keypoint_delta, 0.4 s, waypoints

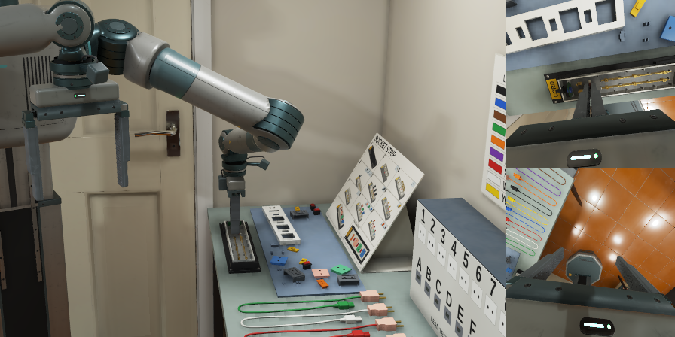R -276 369 1098, 0 100 0, -87 0 -49, 128. L -48 772 1905, 0 100 0, 12 0 -99, 5. Base. Camera 803, 0 30 96, 100 -1 0

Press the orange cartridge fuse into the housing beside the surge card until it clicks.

R500500500 L499511500498499504499499495 B500500500
